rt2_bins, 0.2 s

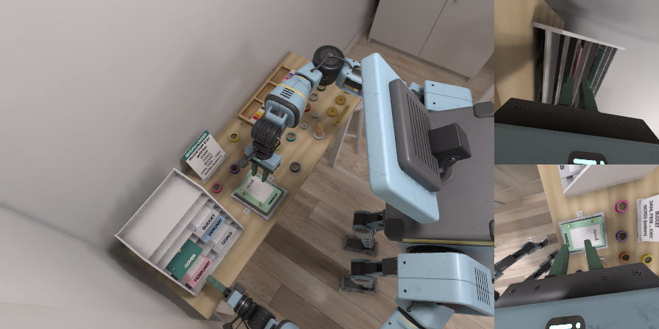R 545 -41 214, 11 23 -97, 91 -42 0, 30. L 659 305 84, 90 -44 2, -1 2 100, 13. Base. Camera 417 404 1224, 16 -42 -89, -98 -18 -9

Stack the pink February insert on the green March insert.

0 128 128 128 128 128 128 186 133 131 128 128 128 128 225 128 128 128
